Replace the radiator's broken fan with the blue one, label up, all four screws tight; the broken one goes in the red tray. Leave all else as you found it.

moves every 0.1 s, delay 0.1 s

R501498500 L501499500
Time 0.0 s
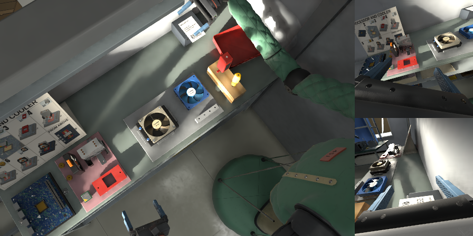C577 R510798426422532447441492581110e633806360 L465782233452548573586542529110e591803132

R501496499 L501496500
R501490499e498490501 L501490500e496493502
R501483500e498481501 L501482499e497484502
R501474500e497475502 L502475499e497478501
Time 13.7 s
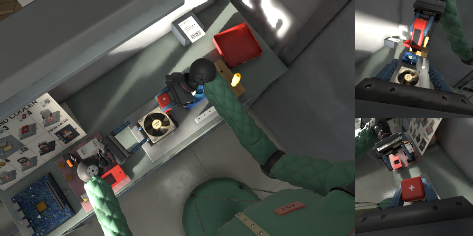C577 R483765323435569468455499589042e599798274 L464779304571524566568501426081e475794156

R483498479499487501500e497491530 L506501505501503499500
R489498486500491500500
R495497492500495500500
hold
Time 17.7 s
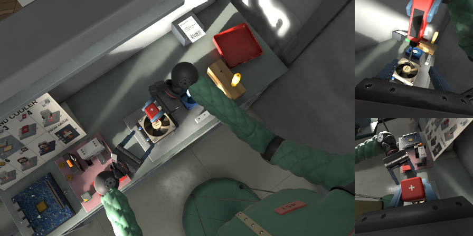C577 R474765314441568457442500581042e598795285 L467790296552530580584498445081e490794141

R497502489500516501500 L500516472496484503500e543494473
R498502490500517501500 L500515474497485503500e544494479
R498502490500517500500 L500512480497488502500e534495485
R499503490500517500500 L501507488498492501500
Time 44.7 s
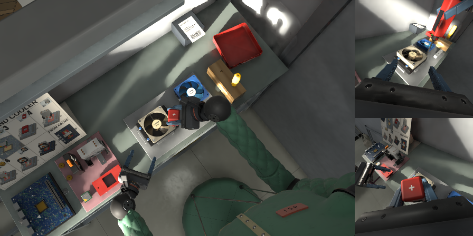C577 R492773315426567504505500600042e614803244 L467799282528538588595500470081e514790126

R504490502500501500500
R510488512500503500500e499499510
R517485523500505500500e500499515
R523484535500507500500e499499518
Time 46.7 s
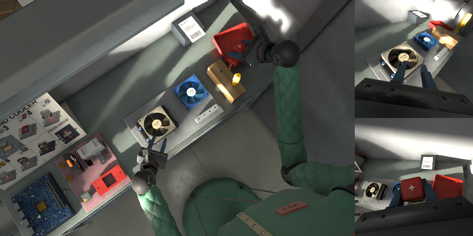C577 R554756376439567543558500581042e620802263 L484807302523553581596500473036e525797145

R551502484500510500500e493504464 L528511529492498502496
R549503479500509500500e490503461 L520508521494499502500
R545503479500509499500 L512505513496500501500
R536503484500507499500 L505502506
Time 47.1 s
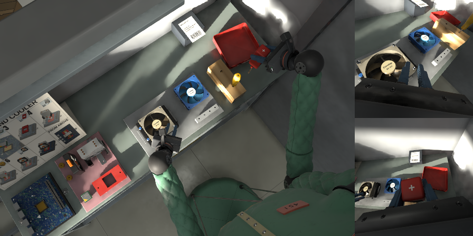C577 R576758372445567551569501573042e621803250 L496812315520563575597501474020e533799159

R523502489500505500500
R511500494 L500499500
R503499497
R500498499
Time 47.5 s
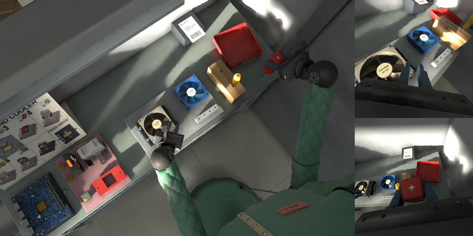C577 R587759367450567555574501567042e624803241 L497813317520564574597500474020e534800162

hold
hold
hold
R499497497 L499499497
R498497497 L498499497
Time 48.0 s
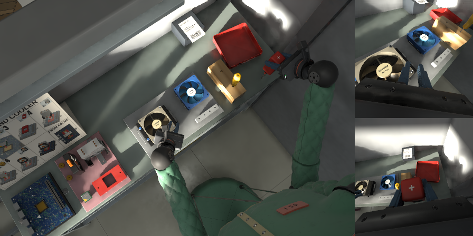C577 R587759367450567555574500567042e624803241 L497813317520564574597500474020e534800162

hold
hold
hold
L501502498
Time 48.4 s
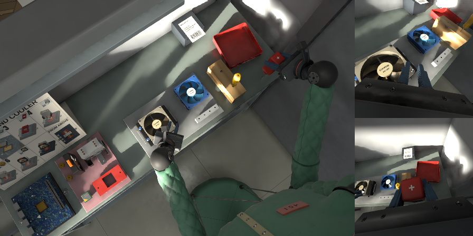C577 R587759367450567555574501567042e624803241 L497813316520564574597500474020e534800161

L502505498
L501507498500499500500
L500507499
L500506499
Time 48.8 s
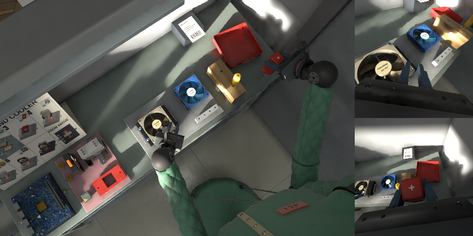C577 R587759367450567555574501567042e624803241 L497815316519564574597500475020e535799161

L500504499
hold
hold
L499499498500500500480
hold
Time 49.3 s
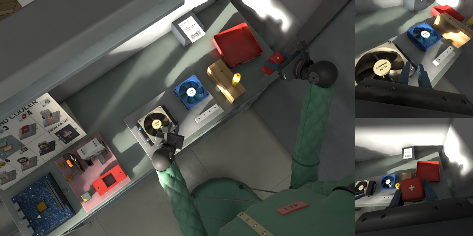C577 R587759367450567555574500567042e624803241 L497817316519565574597500475020e535799161

hold
hold
L501498499
L501495499
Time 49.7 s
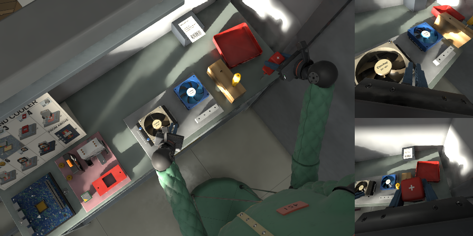C577 R587759367450567555574500567042e624803241 L497817316519565574597500475008e535799161

L500493499
hold
hold
L500499499
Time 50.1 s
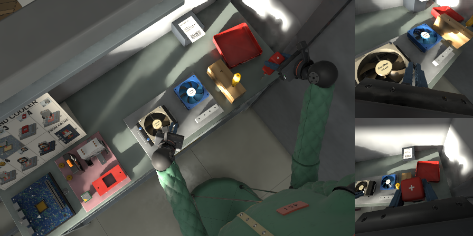C577 R587759367450567555574501567042e624803241 L497816316519565574597500475008e535799161

hold
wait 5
L500494499
L500490499
L499486499
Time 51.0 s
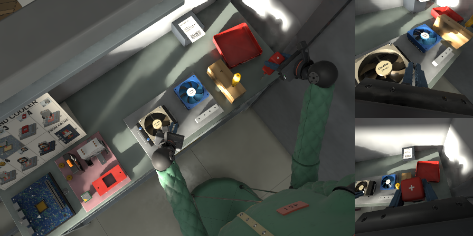C577 R587759367450567555574501567042e624803241 L497814316519565574597500475008e536799161

L499484499
L500485499
L501489500
L507492506e498502508
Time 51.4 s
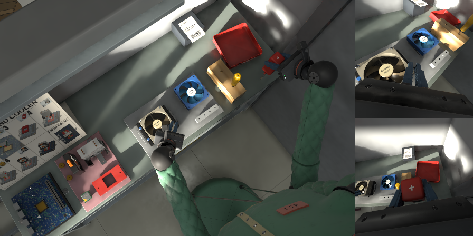C577 R587759367450567555574501567042e624803241 L497809317519565574597500475008e536800163

L514493514e493503511
L524497523e495503516
L530502530e499503521
L533505533e497503523
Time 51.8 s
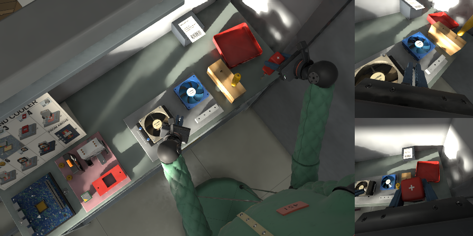C577 R587759367450567555574500567042e624803241 L505808324519565574597500475008e535800167

L534505533e492503523
L533505532e499502525
L533505531e511500528
L534505533e508500530
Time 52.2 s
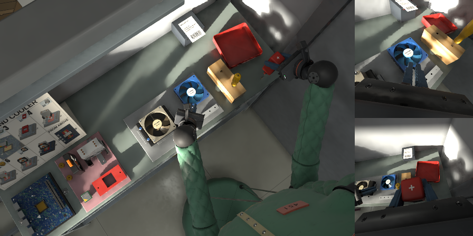C577 R587759367450567555574500567042e624803241 L519811339519565574597500475008e534801176

L533505532e496501528
L528506528e488502524
L524507522e491501521
L514506513
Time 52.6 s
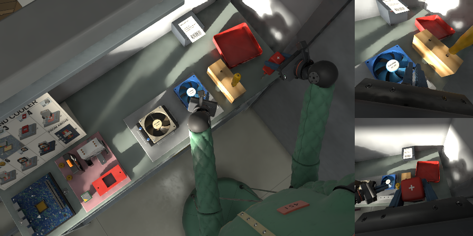C577 R587759367450567555574501567042e624803241 L533814352519565574597500475008e535802187

L506504504
hold
hold
hold
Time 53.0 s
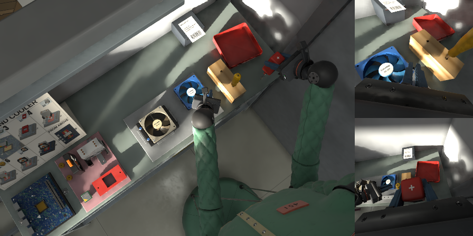C577 R587759367450567555574500567042e624803241 L535816354519565574597500475008e534802190

hold
L499500500
hold
L500500499
L500501499
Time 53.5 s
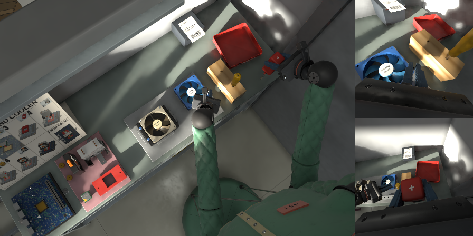C577 R587759367450567555574501567042e624803241 L535816355519565574597500475008e534802190

L500502499
L499501499
L499500498
hold
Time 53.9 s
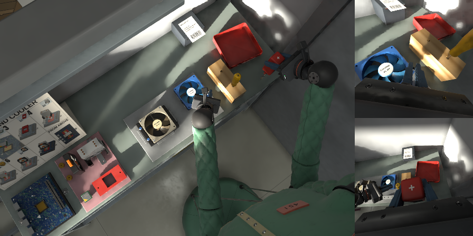C577 R587759367450567555574500567042e624803241 L535817355519565574597500475008e534802190

hold
L500499499
hold
L500502499
L500505499
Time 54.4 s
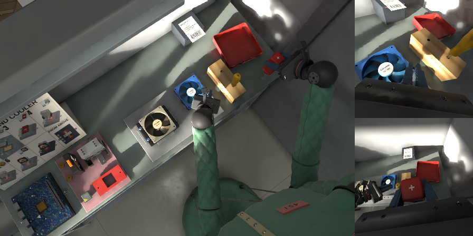C577 R587759367450567555574501567042e624803241 L535818355519565574597500475008e534802190

L500508499
L499508498
L499506498e494501501
L500504499501500500512e494501501
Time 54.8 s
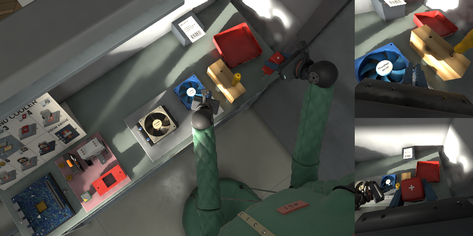C577 R587759367450567555574501567042e624803241 L535821355519565574597500475008e534802189

L500502499e497500502
Le499500503
hold
hold
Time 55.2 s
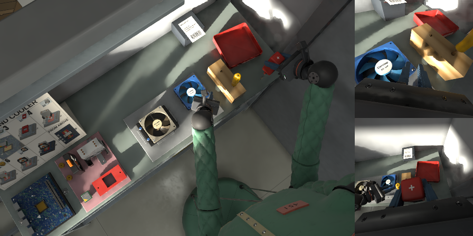C577 R587759367450567555574501567042e624803241 L535823355519564574597500475020e533802189

L499496499
L498493498
L493488497
L486483494e502499503
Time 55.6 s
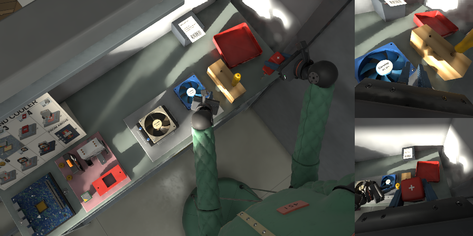C577 R587759367450567555574501567042e624803241 L534820354519564574597500475020e533802189

L474480491e501499502
L465481488e497500500
L457486485
L454492484
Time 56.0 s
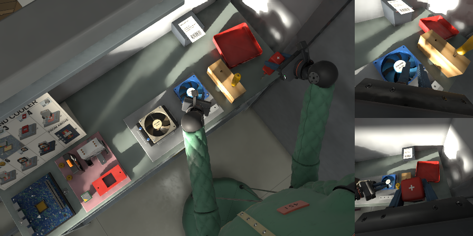C577 R587759367450567555574501567042e624803241 L523814351519564574597500475020e533802188

L452496484e467503493
L452498484e464503492
L453499484e465502492
L454499484e468500492
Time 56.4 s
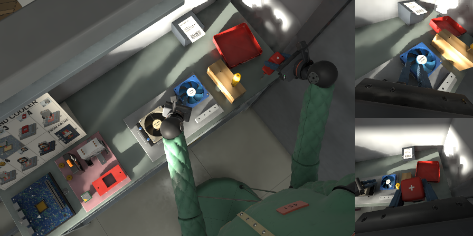C577 R587759367450567555574500567042e624803241 L503813345519564574597500475020e520803184

L455498485e469499493
L458498486e470498494
L468499489
L480499492
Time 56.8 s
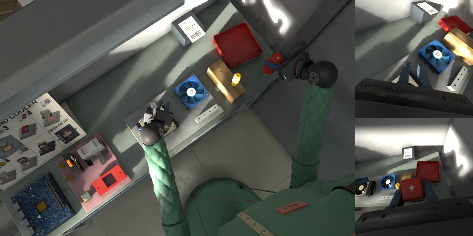C577 R587759367450567555574500567042e624803241 L485813339519564574597500475020e508803179

L490499496
L497498498
hold
hold
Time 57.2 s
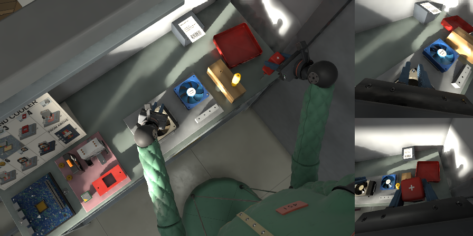C577 R587759367450567555574500567042e624803241 L481813338519564574597500475020e504802178

L502502500
L502506501
L502508501
L500507500
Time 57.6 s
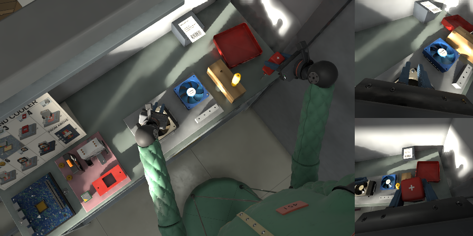C577 R587759367450567555574500567042e624803241 L482815338519564574597500475020e505803178

L500505499
L500503499
hold
hold
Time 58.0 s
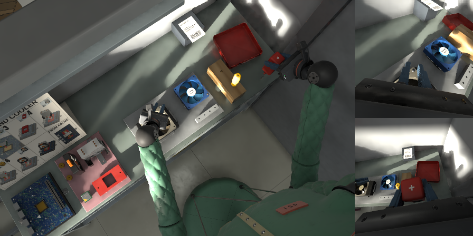C577 R587759367450567555574500567042e624803241 L482817339519564574597500475020e505803178

L500499498500500500480
hold
hold
hold
hold
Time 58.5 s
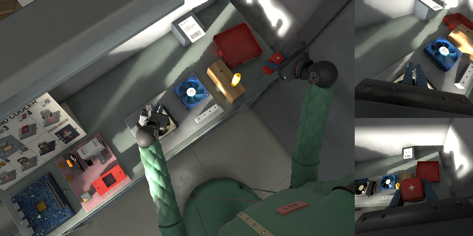C577 R587759367450567555574500567042e624803241 L482817338519564574597500475008e505803178

L500496499
L500493499
hold
hold
hold
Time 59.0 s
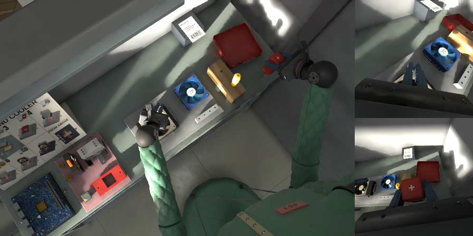C577 R587759367450567555574500567042e624803241 L482816338519564574597500475008e505803178

L500494499
L500489499
L500485499e494500506
L500484499
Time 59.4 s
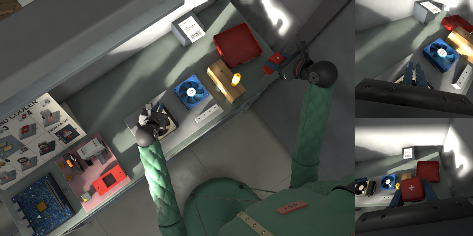C577 R587759367450567555574500567042e624803241 L482813338519564574597500475008e506803178

L500486499
L501489501
L507491506
L515493513
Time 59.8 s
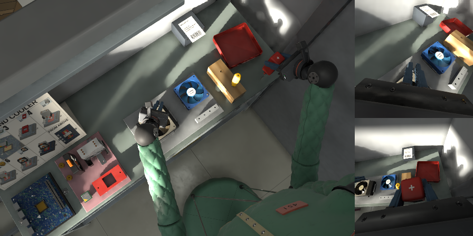C577 R587759367450567555574500567042e624803241 L482808339519564574597500475008e505803180

L524498523
L530503530e515500530
L534504533e516499531
L535505533e518498532
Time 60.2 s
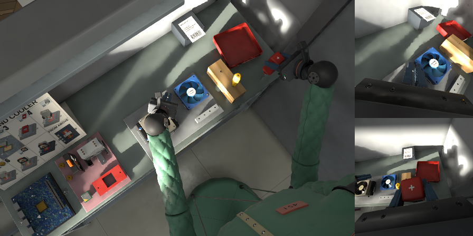C577 R587759367450567555574500567042e624803241 L493809350519564574597500475008e510803188

L534505532500500500500e520497532
L533505532e519496532
L534505532e519495532
L533504532e515495531
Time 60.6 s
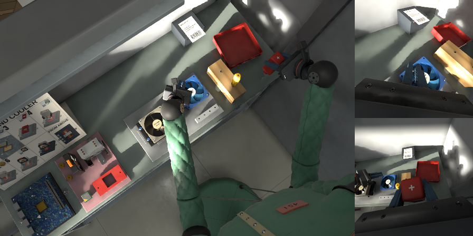C577 R587759367450567555574501567042e624803241 L508812364519564574597500475008e519802200

L529505527e504496526
L523506522e492497520
L514506513e489498514
L506505504
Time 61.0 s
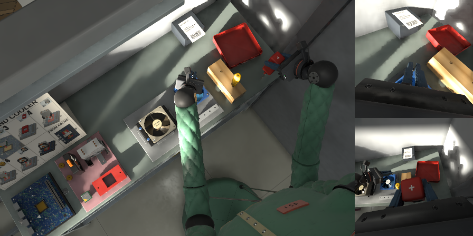C577 R587759367450567555574501567042e624803241 L519815376519565574597501475008e521800210

hold
L500499499
hold
hold
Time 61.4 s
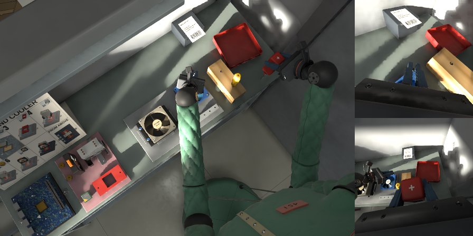C577 R587759367450567555574500567042e624803241 L520816376519564574597500475008e520800211

L499499498
L499500498
L499501498
L500501498
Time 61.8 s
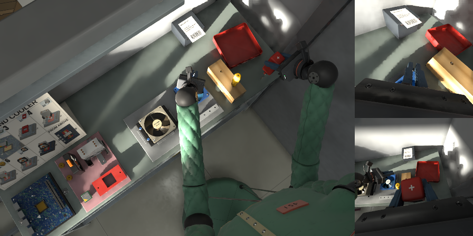C577 R587759367450567555574501567042e624803241 L520816376519564574597500475008e520800211

L500501499
L500502499
hold
hold
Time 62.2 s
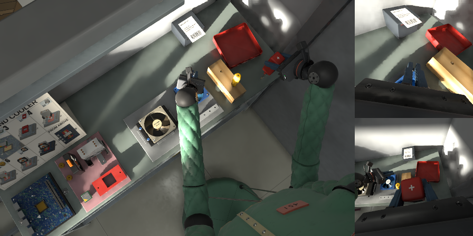C577 R587759367450567555574500567042e624803241 L520816376519564575597501475008e520800211

R499498499 L500500499
L500497499
L500495500
hold
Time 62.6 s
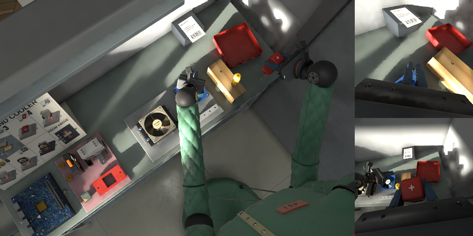C577 R587759367450567555574501567042e623803241 L520816377519564574597500475007e521800211

L500499499
L500500499
L500501499
L499501499
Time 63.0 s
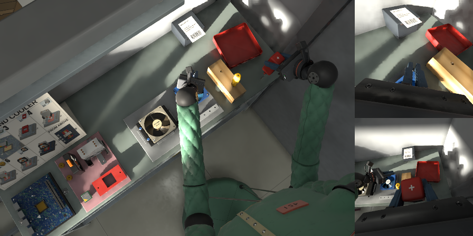C577 R587759367450567555574500567042e624803241 L520817377519564574597500475007e521800211

hold
hold
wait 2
L500502499
L500506499
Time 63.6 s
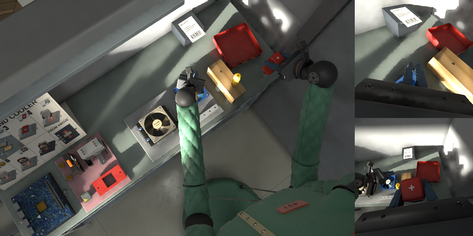C577 R587759367450567555574501567042e623803241 L520817377519564574597500475007e521800211

L500508499
L500508498
L500507498
L499505499500500500512
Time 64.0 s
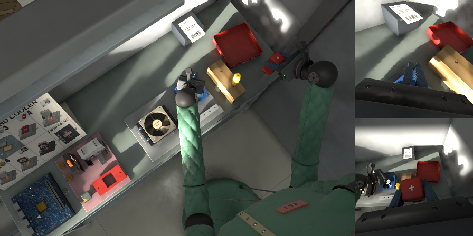C577 R587759367450567555574501567042e623803241 L520821377519564574597500475007e521800211

Le494499503
hold
hold
hold
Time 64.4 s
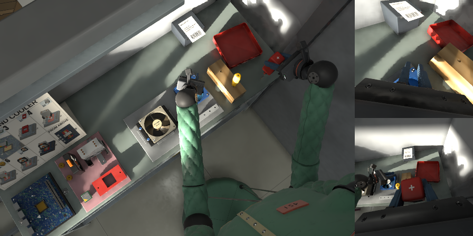C577 R587759367450567555574500567042e624803240 L520822377519564574597500475019e520800211

L500496498
L499493497
L494490493e506500500
L486488487e508501496
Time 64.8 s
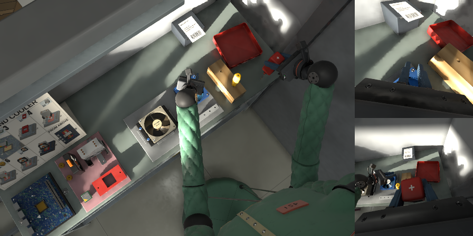C577 R587759367450567555574501567042e624803240 L520822376519564574597500475019e520800211

L477487478e504502489
L469487470
L464488466
L463489466
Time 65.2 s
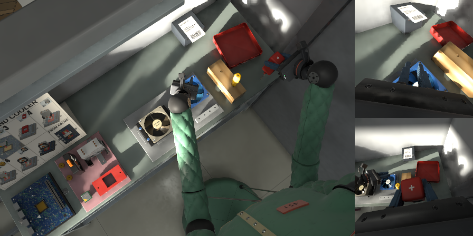C577 R587759367450567555574501567042e623803241 L511817368519564574597500475019e521801205

L463491466e475503475
L463492466e473502475
L463495465e474501474
L462497465e475500473
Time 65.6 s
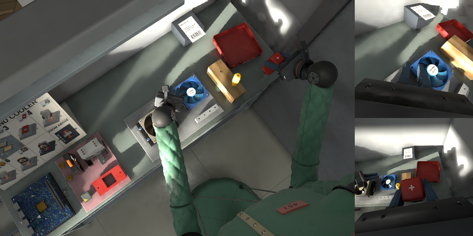C577 R587759367450567555574500567042e624803241 L495813354519564574597500475019e512803193

L463498465e475499473
L462499464e475498472
L463499465e475497472
L463498465
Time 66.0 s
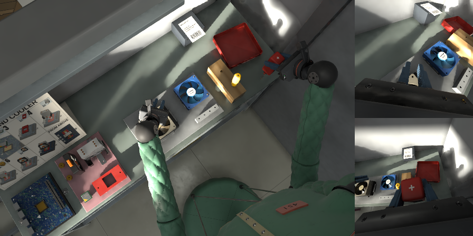C577 R587759367450567555574500567042e624803241 L480813340519564574597500475019e502803180

L464499466
L466499469
L475499477
L484499484e486496488
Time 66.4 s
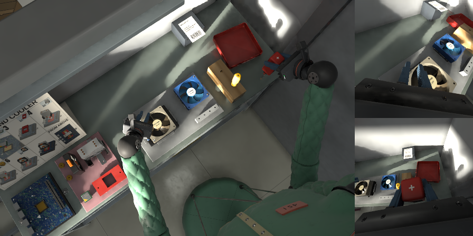C577 R587759367450567555574500567042e624803241 L464813326519564574597500475019e493801168

L494499493e491497495
L498499497e496499500
Le499500503
hold
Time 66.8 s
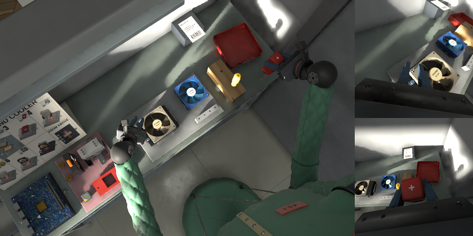C577 R587759367450567555574500567042e624803241 L460813322519564574597500475019e490799164

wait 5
L502502501
L502505502
L501507502
L500507500
